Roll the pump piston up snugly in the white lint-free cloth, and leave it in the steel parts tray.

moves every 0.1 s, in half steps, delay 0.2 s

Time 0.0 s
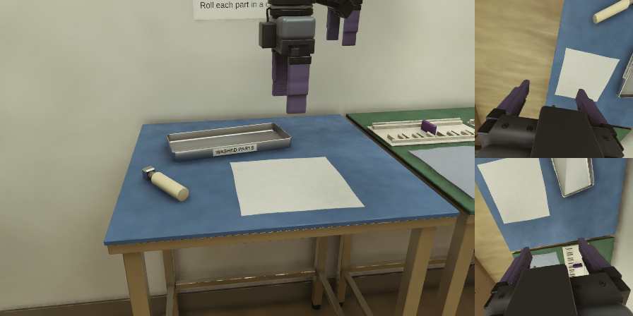C525 R557531480500600500487500599094e640490513 L518544399500600500487500599094e607495382

hold
R500506500 L500506500
R500520500e500518500 L500520500e500518500
R500536500e500536500 L500536500e500536500
R502542500e500542500 L502542500e500544500
R500538500e500540500 L500538500e500540500
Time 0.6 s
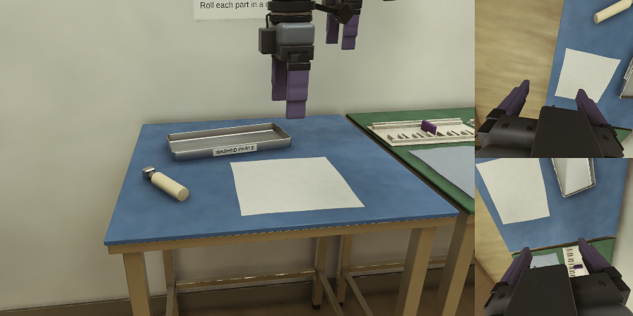C525 R557536480500600500487500599094e641493513 L518549399500600500487500599094e607499382

R500528500e500534500 L500528500e500534500
hold
hold
hold
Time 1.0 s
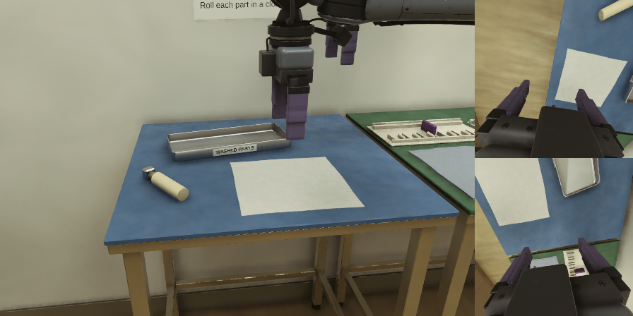C525 R557542480500600500487500599094e641500513 L518555399500600500487500599094e607506382

hold
hold
B501501500
B508504500
B519511500
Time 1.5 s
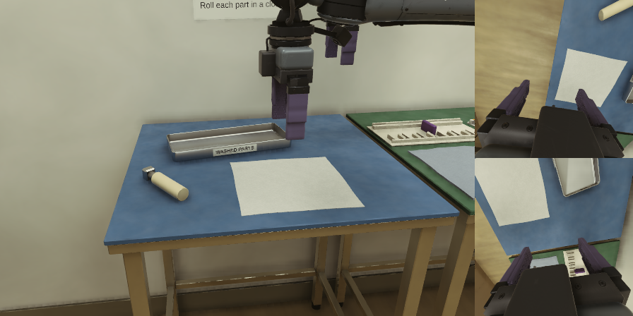C525 R557542480500600500487500599094e640500513 L518555399500600500487500599094e607505381

B531518500
B541523500
B547527500
B550528500
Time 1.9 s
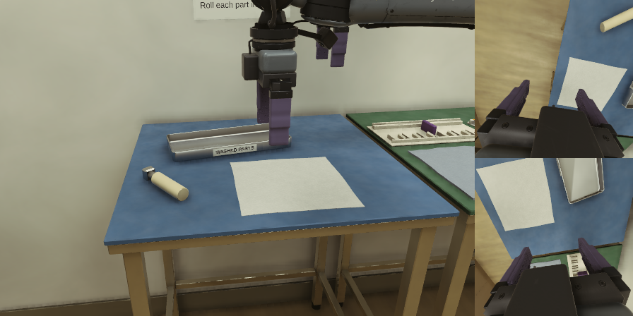C525 R548542473500600500487500599094e634500508 L509555392500600500487500599094e600506376

B549528500
B545525500
B537521500
B527515500
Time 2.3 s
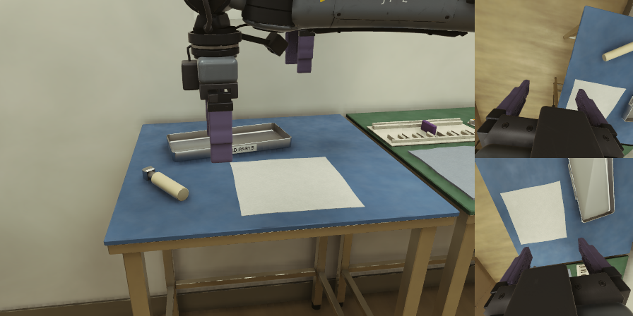C525 R525542456500600500487500599094e609500489 L486555375500600500487500599094e576505358

B514509500
hold
hold
hold
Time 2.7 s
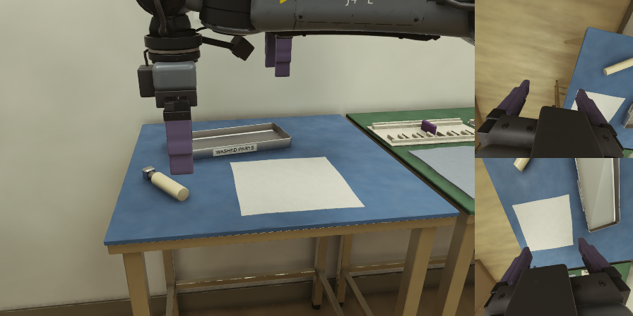C525 R518542451500600500487500599094e602500484 L479555369500600500487500599094e568505352

hold
hold
hold
hold
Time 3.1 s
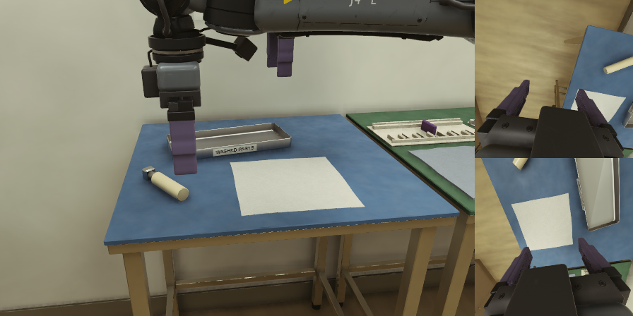C525 R519542451500600500487500599094e602500484 L480555370500600500487500599094e569506352

R498502500500498500500
R492508498500494500500
R484516497500486500500
R474524497502478500500
R466532495502470502500e468512495
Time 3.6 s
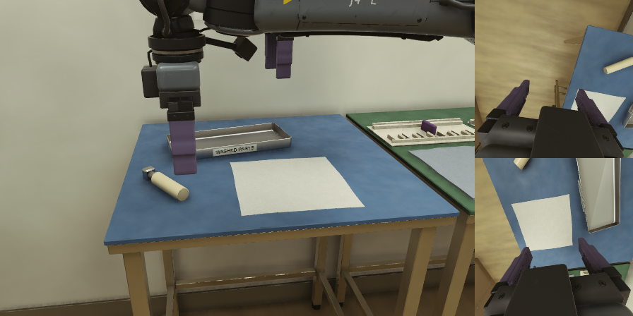C525 R517544451500600500481500598094e601501482 L480555370500600500487500599094e569506352

R458538494502462502500e462514494
R450544492502456500500e455516488
R444548490502452500500e447516484
R437552489502446500500e443514482
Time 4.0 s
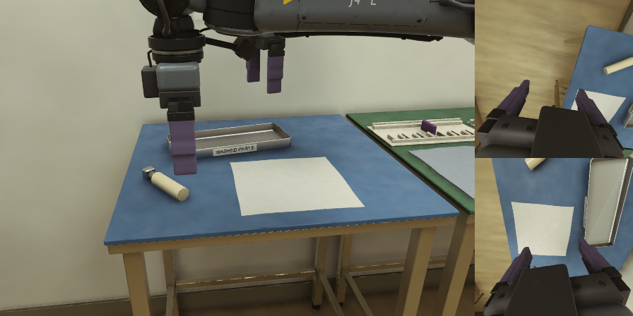C525 R508552449500600502454498589094e592504480 L480555370500600500487500599094e569506352

R433552489502440500500e439512479
R429552487500438500500e435510479
R429552485500434500500
R429548483500432500500
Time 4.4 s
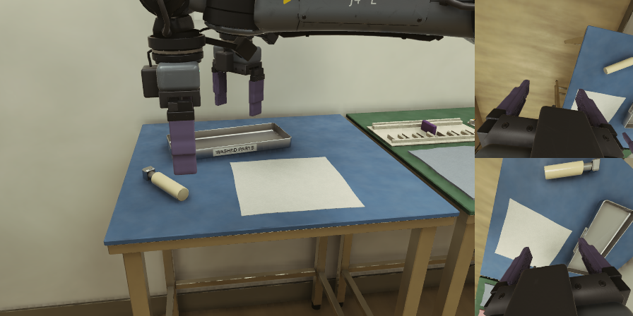C525 R495563447499600503424498565094e582506477 L480555370500600500487500599094e569505352

R429544483500432498500
R431540483500434498500e429498479
R435534481500434500500e435494477
R441530480500436500500e437490479
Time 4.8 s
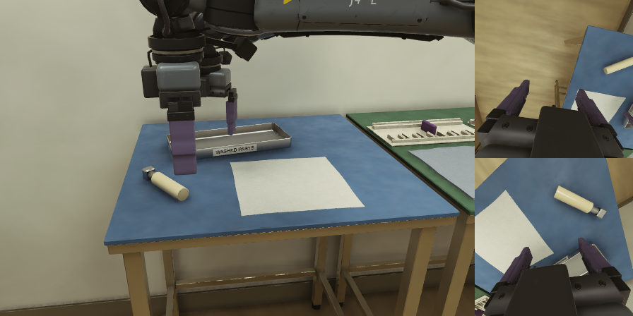C525 R479574444500600503402500518094e566507472 L480555370500600500487500599094e569505352

R445526482498440500500e439488483
R449522484498444500500e445488482
R457516484498448500500e451486482
R463512484498454500500e457486486
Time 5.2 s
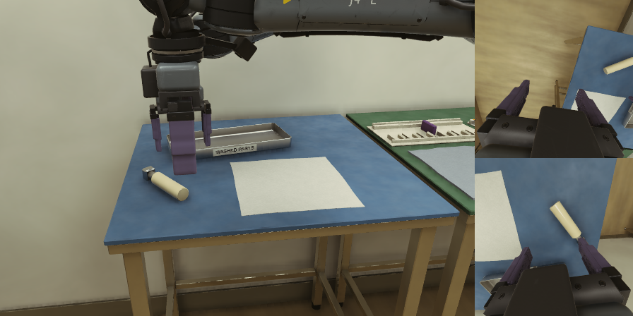C525 R466580440500600501405500469094e551505467 L480555370500600500487500599094e569505352

R469510487498462500500e463488488
R478508491500470500500e472490491
R484504491500478500500e480490493
R488502495498486500500
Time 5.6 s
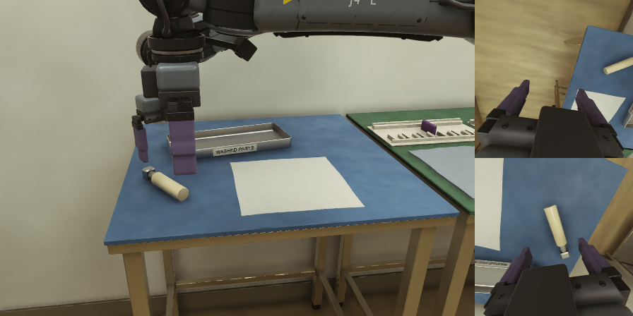C525 R458583436500600500422500438094e540502463 L480555370500600500487500599094e569506352

R494502498500492500500
hold
hold
R502500500
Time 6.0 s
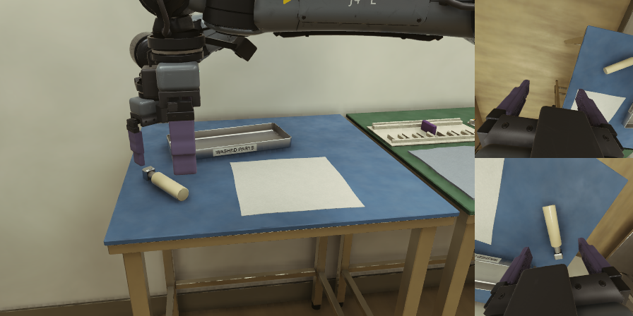C525 R456584435500600500427500432094e537500463 L480555370500600500487500599094e569505352

hold
R500512500500500500464
R498536498
R498554498
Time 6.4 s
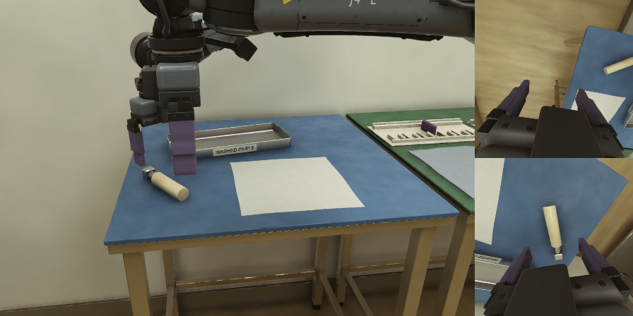C525 R456585435500600500427500432094e537500463 L480555370500600500487500599094e569505352

R496562498
R498558498
R498544498
R500528500
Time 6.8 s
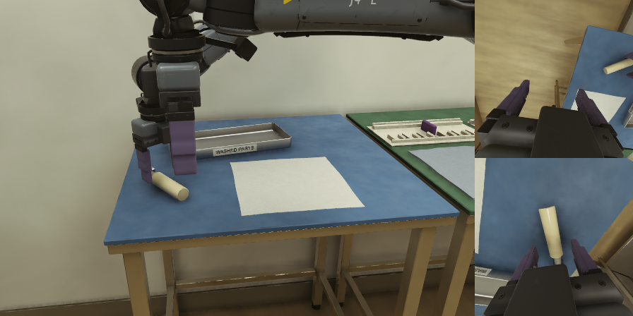C525 R456598435500600500427501432058e529496460 L480555370500600500487500599094e569505352

R500512500
hold
R500500500
hold
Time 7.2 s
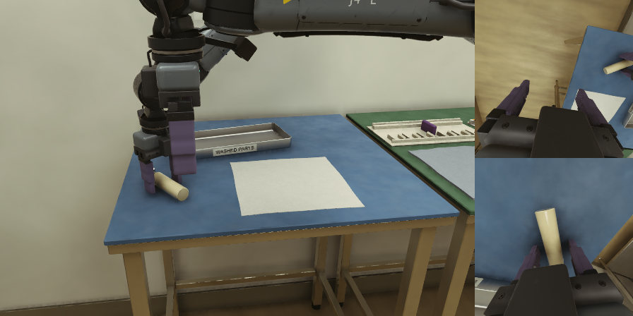C525 R456601435500600500427500432058e525493458 L480555370500600500487500599094e569505352

hold
hold
R500500502
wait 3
R500500500500500500460
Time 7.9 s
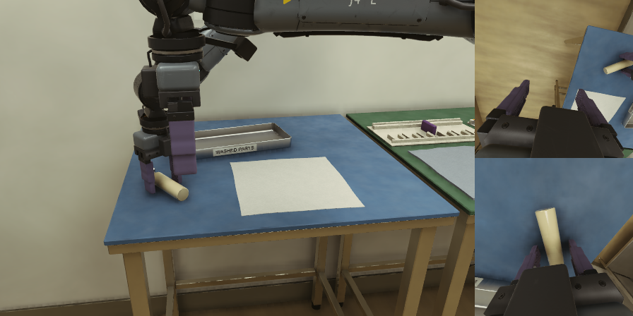C525 R456601435500600500427500432058e525494459 L480555370500600500487500599094e569505352

R500500500500500500460
R500500500500500500460
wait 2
R500500500500500500460
R500500500500500500464
hold
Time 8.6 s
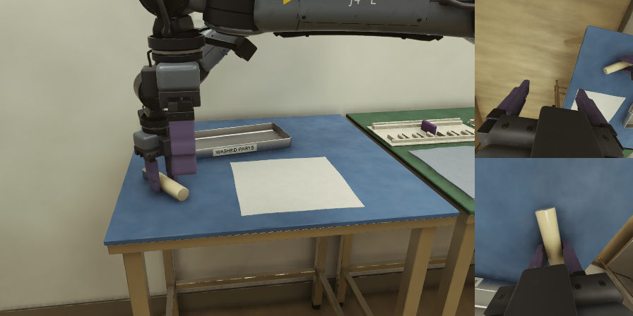C525 R456601435500600500427500432030e525494459 L480555370500600500487500599094e569505352

R504488500500502500500 L504506504500506500460
R510466502500506500500 L514516511500518500460
R528452503500512500500 L525524519500528500460
R556446506498518500500 L529530521500534500500
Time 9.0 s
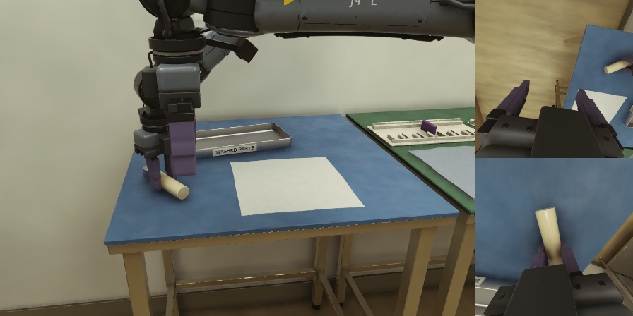C525 R456600435500600500426501433030e527495459 L481556370500600500490500600094e569506352

R582460507498522500500e617542517 L531532521500536500500
R600484508500526500500e615532515 L533532523500536500460
R608498507500528500500e611522521 L529530523500536500460
R610500509500528500500e607512524 L529530521500536500463
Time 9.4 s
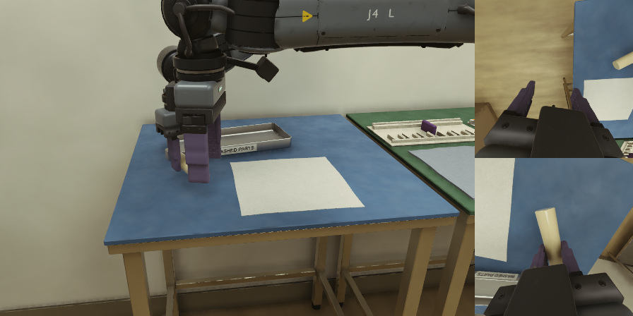C525 R471590436500600499416500445030e548504464 L487562375500600500517500599066e574506352

R610500509500528500500e601504524 L529530523500536500500
R612502507500526498500e599496526 L529532523500534500500
R610502509500526498500e593490526 L531532521502534500500
R606504510500528500500e587486526 L529530521502536500500
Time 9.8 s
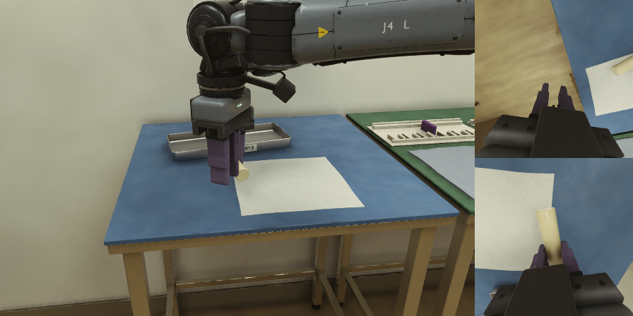C525 R499590438500600500406500467030e579507471 L495570381500600499546500589022e579507350

R592516506500524500500e573484517 L529530523500536500500
R564534505500518500500e542488498 L529532523500536500500
R534544503500512500500 L527530521500534500500
R516540501500506500500 L525526517500532500500
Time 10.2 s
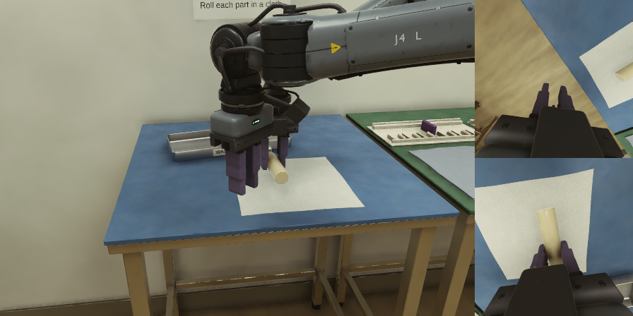C525 R518593440500600500401500483030e592504475 L501576385500600500567500575022e581507349

R506528500500502500516 L519520513500524500500
R502512500 L508510508
L500502502500502500500
hold
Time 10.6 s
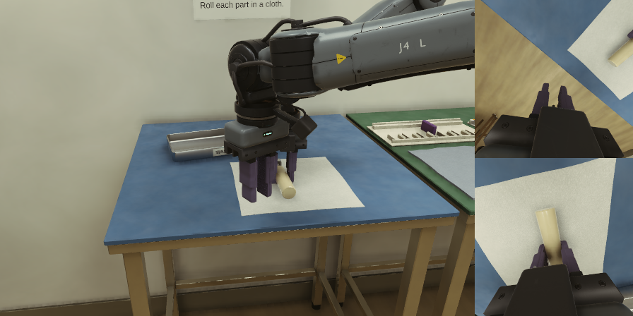C525 R521601440500600500401500487030e594504472 L506582389500600500581500559022e582507346

R500500502
hold
hold
hold
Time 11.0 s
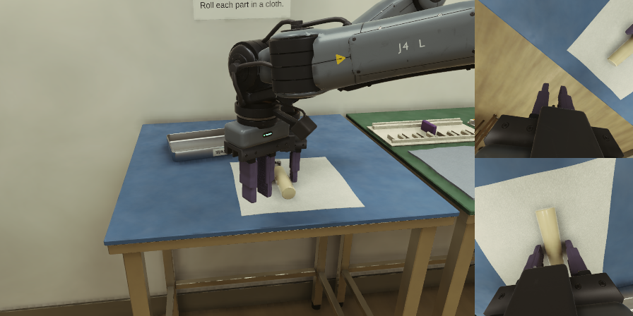C525 R521601441500600500401500487046e594504472 L506582389500600500581500559022e581507345

R499482512 L499508520500512500500
R495462526500500500476 L496518540500524500500
R486454543 L492522552502528500500
R476458547 L492524552502530500500
R454478548 L492524552500532500500
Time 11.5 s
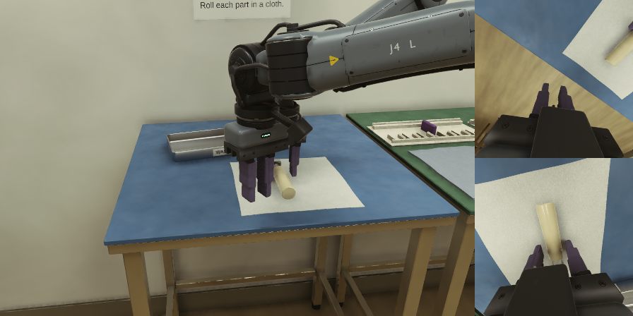C525 R520596444500600500401500487046e597503475 L505584395500600500587500549022e576507347

R434498547 L492524552500532500500
R424506547 L490524552500530500500
R428510547 L494526550500528500500
R441526534 L496536538502522500500
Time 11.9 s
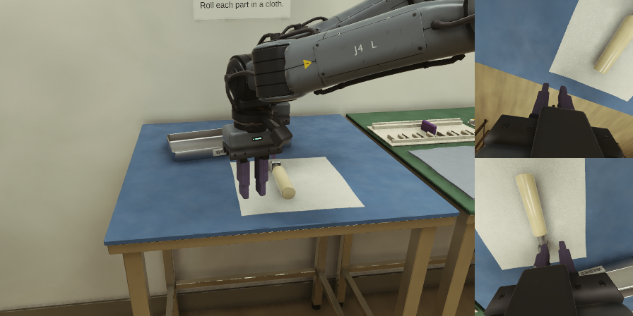C525 R511592454500600500401500487022e593504473 L504589405500600500596500529022e568505351

R459540518e449510486 L497546522502512500500
R480538505 L500542506500506500500
R492528500 L502528502
R498516502 L502516500
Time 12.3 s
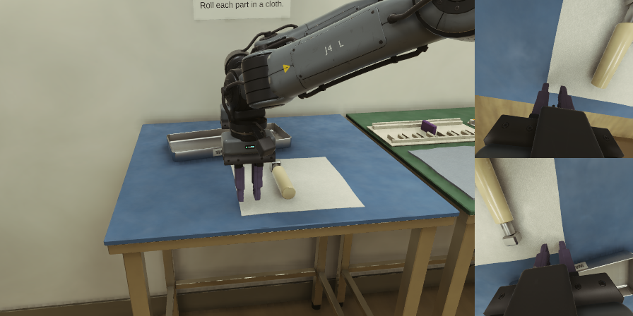C525 R498598462500600500401500487022e581507470 L502598413500600500599500513022e559502357

hold
hold
hold
hold
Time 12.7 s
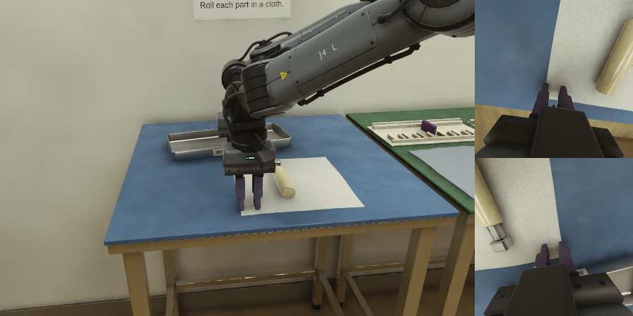C525 R497602462500600500401500487022e578507469 L502602413500600500599500512022e557502359

hold
hold
L500500502
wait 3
R500502500 L500500500
R500508500 L500506500
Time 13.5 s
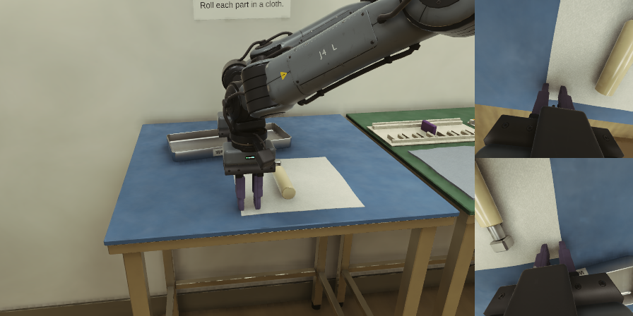C525 R497602462500600500401500487022e578507470 L503602414500600500599500512022e557502359

R500512500 L500512500
R500512500 L500510500
hold
R502510500 L504508496
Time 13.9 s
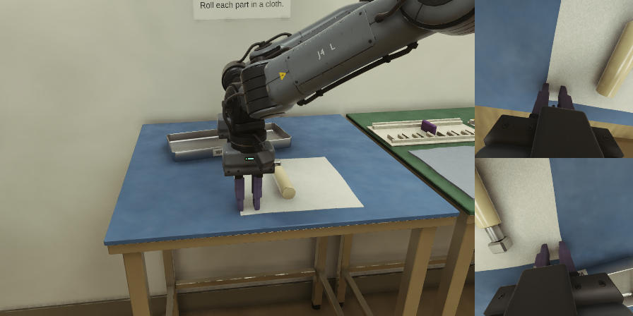C525 R497602462500600500401500487022e578507469 L502602414500600500599500512021e557501359

R502508500 L504506496
R502506500
R502504500500500500493 L504506496500500500493
hold
hold
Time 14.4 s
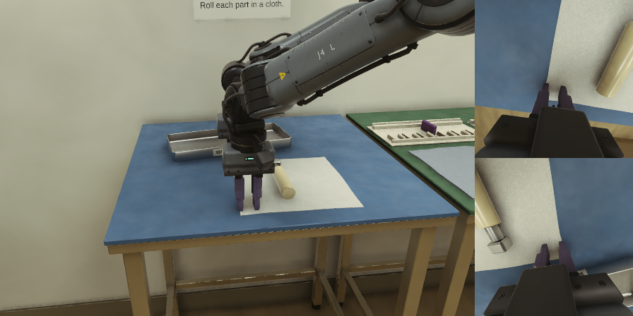C525 R497602462500600500401500487022e577507470 L502602414500600500599500512021e557501359

R502506500500500500504 L504506496500498500504
hold
hold
R504506500500500498495 L504506498498500500495
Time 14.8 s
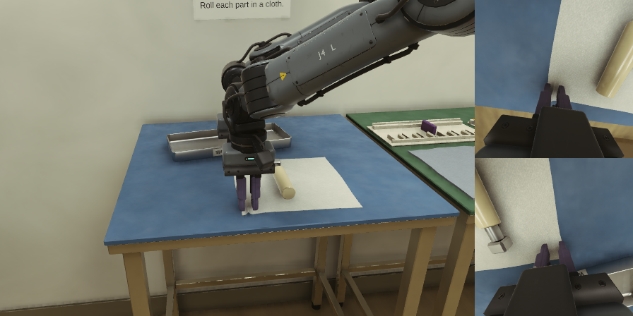C525 R496602462500600500401500487015e577507470 L502602414500600501599500513015e557502359

R506506500 L506508498
R508506500500500500492 L508508498500500498492
R512506499 L512506497
R512506501500500500495 L514508497500500500493
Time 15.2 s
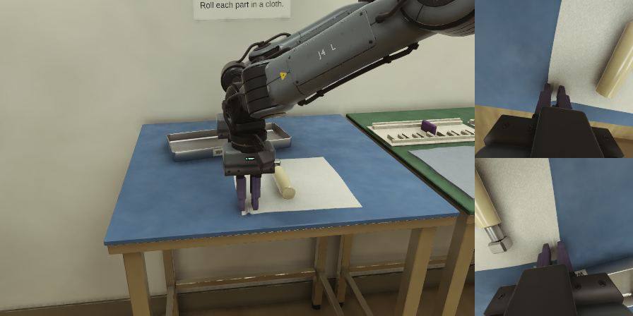C525 R496602462500600500401500487016e577507470 L502602414499600500599501513015e557501359

R512506501 L512508497
R512506501 L512508497500500498495
R514508501 L514508497
R512506501 L514508497
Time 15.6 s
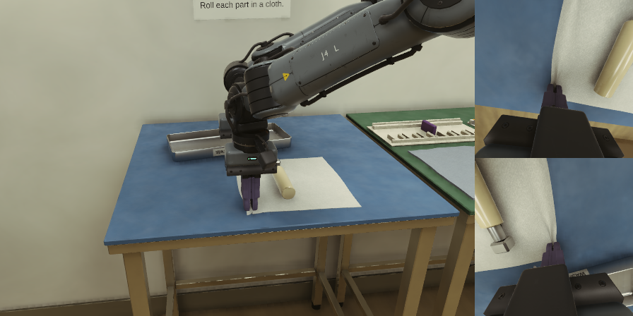C525 R498602462499600500401499487002e579507470 L503602414499600500599500513002e558502359

hold
R508508500
L508508498
hold
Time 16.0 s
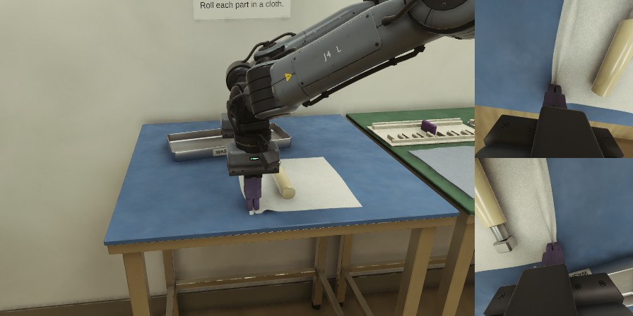C525 R499602462499600500401499487002e580507470 L504602414500600500599500513002e559502358

hold
R520490501 L520492499
R530474503 L532476501
R534464505 L536464502
R532458505 L534460505
R538460506 L538462504
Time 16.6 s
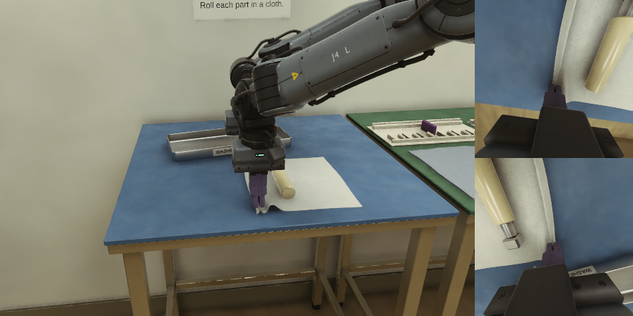C525 R502600462500600500401500487002e584506471 L508600414500600500599500513002e562504356

R546468506 L546468506
R550482506 L550482508
R550498506 L552498506
R544512506 L546510506
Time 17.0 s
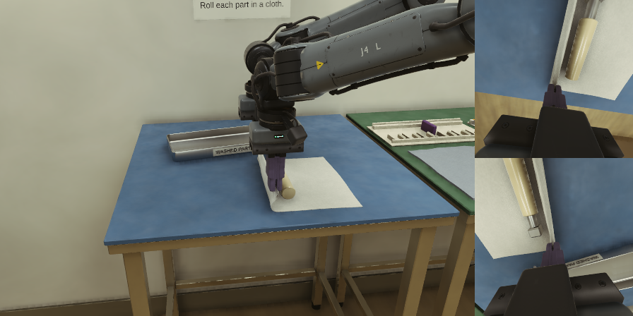C525 R511591463499600500401499487002e595504472 L517591415500600500599500513002e571506351

R538520506 L538520504
R530524505e516492493 L528526503
R524528503 L522528503
R518530501 L518530501
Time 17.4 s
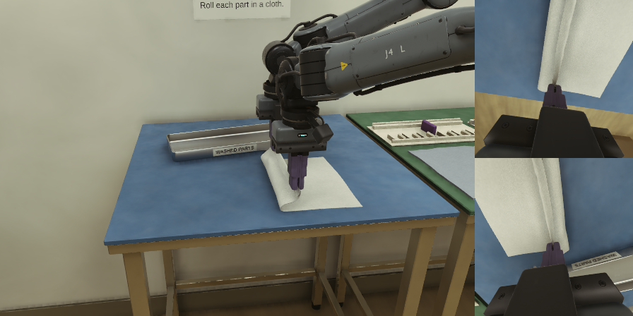C525 R522593465500600500401500487002e604500473 L528594417500600500599500513002e576507348

R514528503500500500522 L514528503500500502522
R508518502 L508516502
L502506498
hold
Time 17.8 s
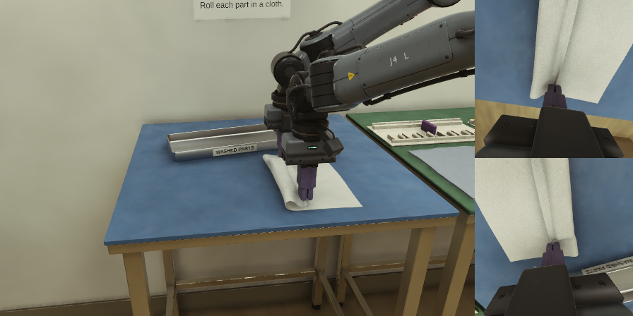C525 R525599465500600500401500487002e605500472 L531599418500600500599500513002e575507348

hold
hold
hold
hold
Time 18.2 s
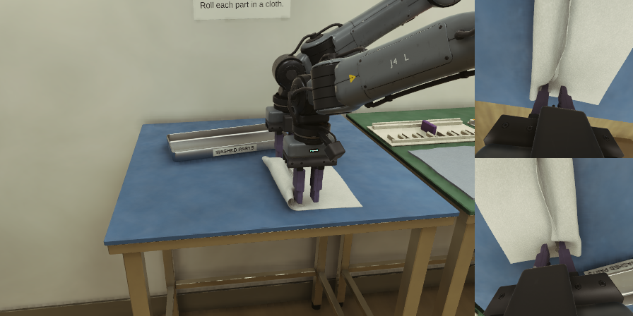C525 R526600465500600500401500487024e604500472 L532600417500600500599500513024e575507348

hold
R506476494502500492526 L506482492
R511452486501500486500 L511464482
R505446466503500480500 L515454469
R494452448503500474500 L516450463
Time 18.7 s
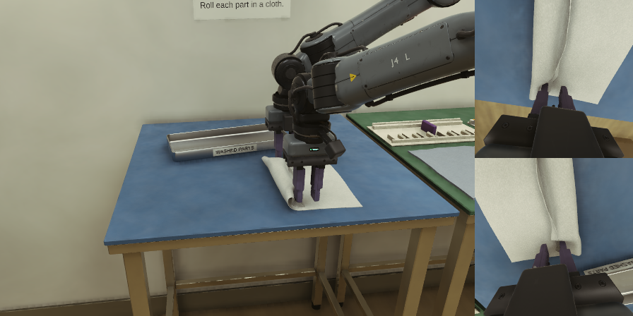C525 R526597465502600500401502487024e605500473 L532598417500600500599500513024e576507347

R475468431503500472500 L508452448
R465486419505500472500 L507456432
R465500421505500470500 L507458424
R475514433503500470500 L507460426
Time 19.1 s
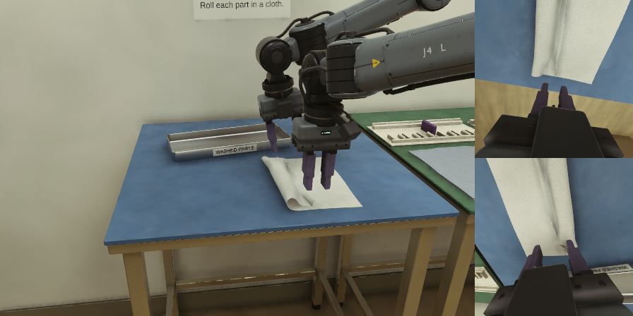C525 R524587452522597503403522488050e591505473 L535586406499600500599501513024e588506336

R494534460501500476500 L505466436
R511550488501500484500 L504474450
R518546501502500490500 L503488476
R514534503500500498492
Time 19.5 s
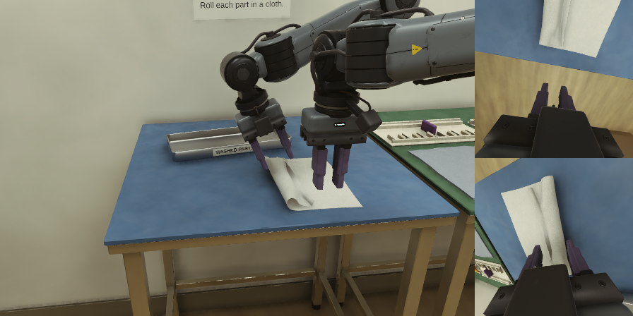C525 R520591440540592505409540489050e577507466 L536578392499600500599501513024e598505331

R508520502 L500500500
R508512502500500500470
R502506500 L500500500
R502506500
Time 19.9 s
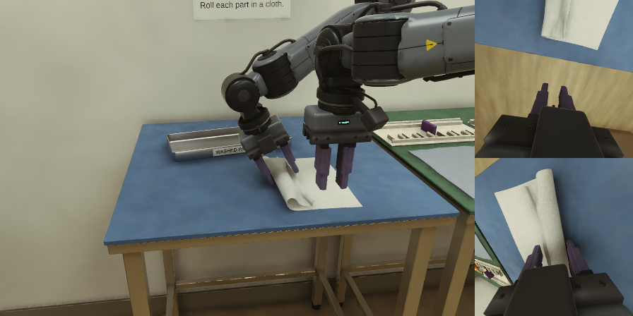C525 R523599441543590505411544489050e574507464 L537577389500600500599500513024e601504331

hold
hold
hold
hold
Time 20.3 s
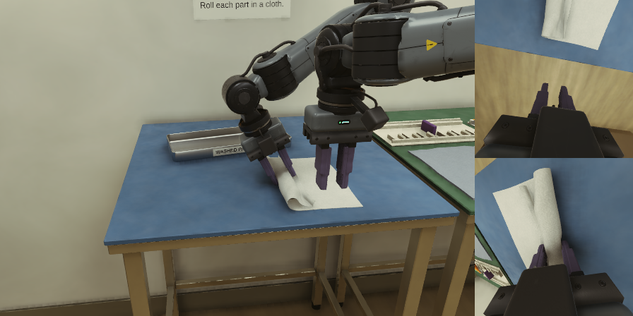C525 R523600441544590506411544489032e574507464 L536577389500600500599500513024e601504331

R498502500497500522500
R496500500494500546500
R500498502493500560500e602486550
R496496500491500570500
R494494500491500576500
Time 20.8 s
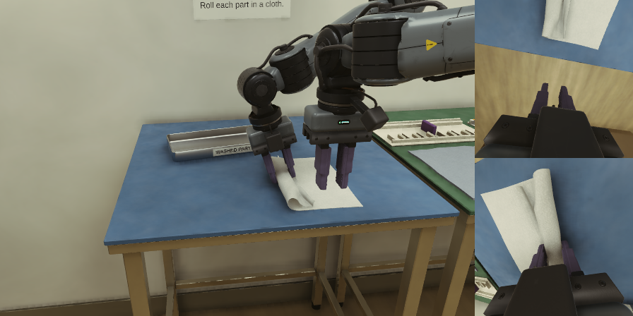C525 R522599440522597503403522488032e583506468 L537577389500600500599500513024e601504331

R494494500489500577500e581464559
R494494498489500575500
R496494498491500568500
R498494500494500554500
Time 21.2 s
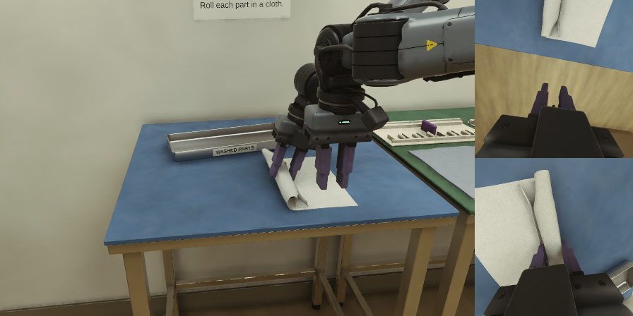C525 R521599440458591495410458489032e606498483 L537577389500600500599500513024e601504331

R498494500496500538510
R498496498497500522500
hold
hold
